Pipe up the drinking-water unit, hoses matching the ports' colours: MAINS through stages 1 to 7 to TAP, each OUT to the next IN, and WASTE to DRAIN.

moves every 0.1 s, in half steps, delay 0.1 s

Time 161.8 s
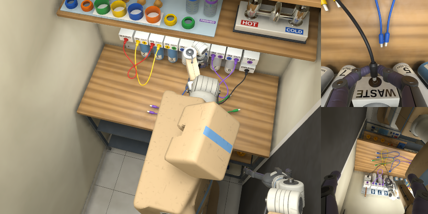C564 R584771318502587549400500503126t500426646i500574647e557717235 L538874500505599516404500527009t500512645i500486646e529818429

hold
L496498498
hold
hold
L497496500
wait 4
L498498501498502501500t500467478i500547464
L498498504496504501500t500464474i500551458
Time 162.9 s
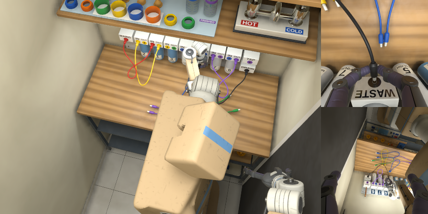C564 R584771319502587549400500503126t500426646i500574647e557717235 L538875500504599515404500527008t500511645i500486646e529817429

L499496508t500463474i500551457
L501496512498500501500t500464474
L501496512i500551456
L501496512
L501496514
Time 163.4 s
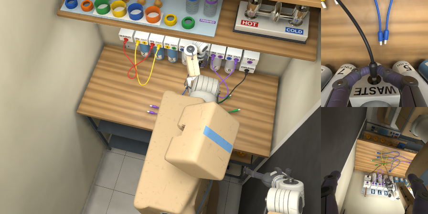C564 R584771319502587549400500503126t500426646i500574647e557717235 L539875503503599513404500528008t500511644i500486646e528815433

L503496518
L503496520
L504494522
L505494524
L505494526
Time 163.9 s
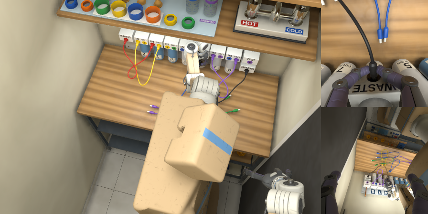C564 R583771318502587549400500503126t500426646i500574647e557717236 L539875505503599513404499528008t500510644i500486646e526813436

L505496524
L503494518503500498500
L503494510
L500494503
L498494497
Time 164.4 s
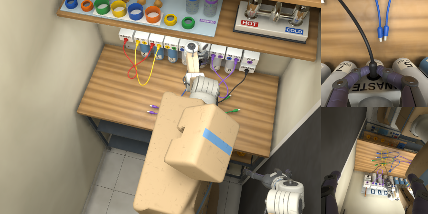C564 R583771318502587549400500503126t500426646i500574647e557717236 L539875505504599513404500528008t500510644i500486646e526813436

L498494494
L498494494
hold
L496494495
hold
